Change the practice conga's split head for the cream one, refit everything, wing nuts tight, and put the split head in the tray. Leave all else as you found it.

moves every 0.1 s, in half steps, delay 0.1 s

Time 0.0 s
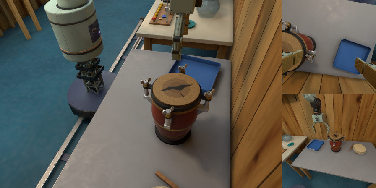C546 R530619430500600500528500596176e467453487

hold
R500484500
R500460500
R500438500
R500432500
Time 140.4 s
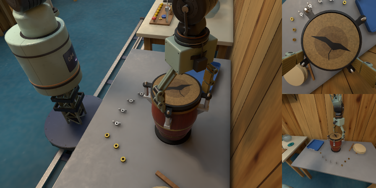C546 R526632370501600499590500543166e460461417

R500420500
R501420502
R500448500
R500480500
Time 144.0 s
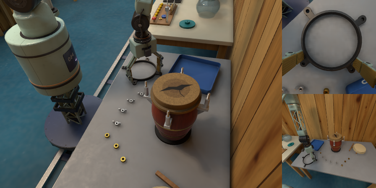C546 R491696475500600500590500543166e505494474

hold
hold
R500502500500500500510
hold
hold
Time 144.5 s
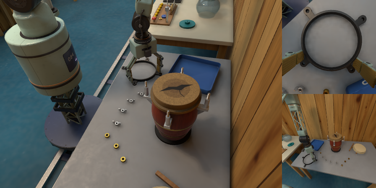C546 R491696475500600500590500543169e506494474

hold
hold
hold
R499464498
R501426494
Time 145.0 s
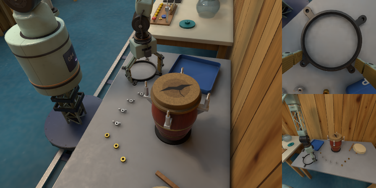C546 R491696475500600500590500543176e504492474

R505394485
R510388475
R511384465
R512382459
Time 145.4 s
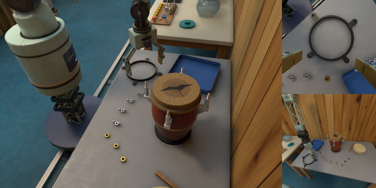C546 R492674471501600500590499543176e487469471

R516384454
R517378452
R516376447
R519378443
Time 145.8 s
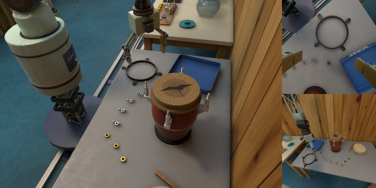C546 R495650462501600500590499544176e465448466

R522390429
R526404415
R534428396
R539450383
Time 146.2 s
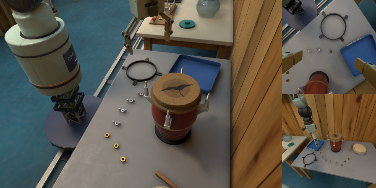C546 R500628447501600501590499544176e448437459

R543474373
R541488370
R542496369
R542500369
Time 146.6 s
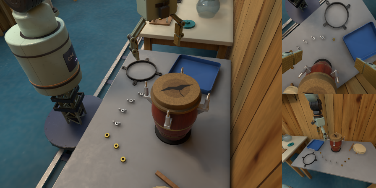C546 R509622418500600502590499544176e448441445

R542498369
R542500372
R538500384
R532500397
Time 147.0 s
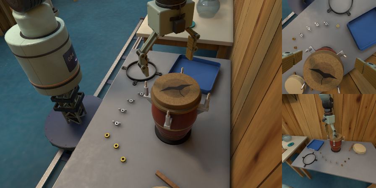C546 R518622393499600502590500544176e452448431

R526500417
R522500434
R515502460
hold
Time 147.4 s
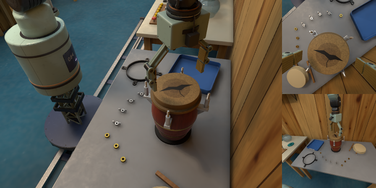C546 R522621380500600501590500543176e454453424

R501500497
hold
hold
R506516487
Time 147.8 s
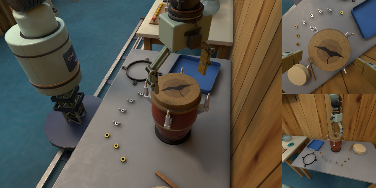C546 R522621379500600500590500543176e454452424

R513540473
R515556472
R506558484
R503544493
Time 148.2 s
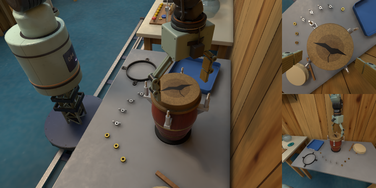C546 R524629374500600500590500543176e459459419

R502536499
R501520502
R498506501
hold
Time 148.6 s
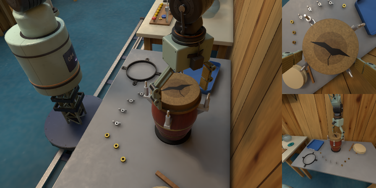C546 R525636374500600500590500543176e461462418

R500500500500500500474
hold
hold
hold
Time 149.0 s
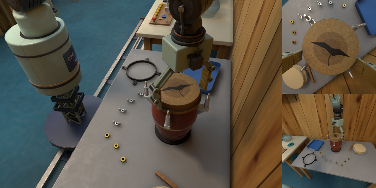C546 R525636374500600500590500543168e461462418

hold
R500500500
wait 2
R500488500
R500474500
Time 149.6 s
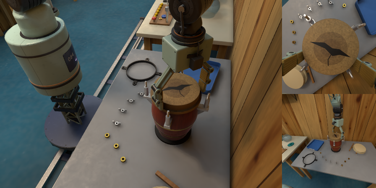C546 R524636374500600500590500543163e461461418

R500450500
R500434500
R500422500
R500426500
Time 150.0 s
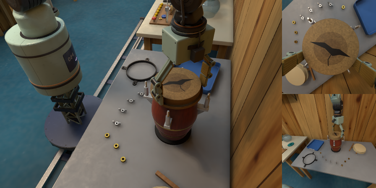C546 R524625374501600499590500543163e455455422

R500452500
R500482500
hold
hold
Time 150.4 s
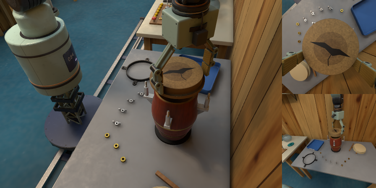C546 R524617374500600500590500543163e453452423

R513500532500496500500
R527500568500490500500
R539500603498484501500
R544502619498482501500
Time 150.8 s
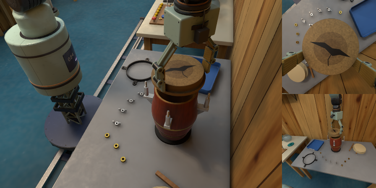C546 R528617383500600500588500548163e455451430

R547502626502482499500
R548502628504482500500
R548500628504482500500
R550502627504480500500
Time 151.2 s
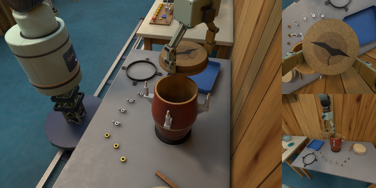C546 R539617412500600498580501560163e461450445

R547504626504480500500
R547508626504482500500
R547524622504482500500
R546542618503482498500
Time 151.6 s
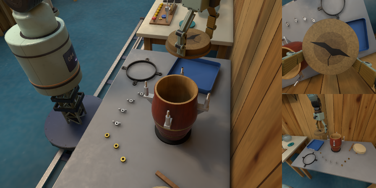C546 R548619438499600498571502570163e468451459

R541568606503482498500
R537586595503480498500
R530606578505480497500
R525616565505482497500
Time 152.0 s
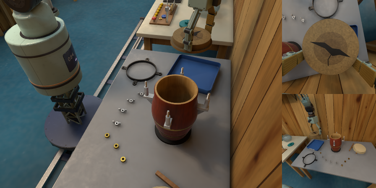C546 R555633457499600498562502579163e481462470

R522618557505482497500
R522616553503482498500
R517606541502484499500
R511596529501488497500
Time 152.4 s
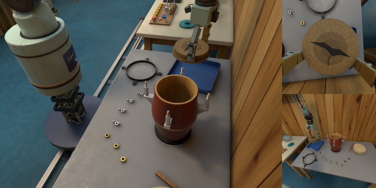C546 R560657469499600499551501586163e495478475

R506576513502492496500
R502560503502494496500
R499532498
hold
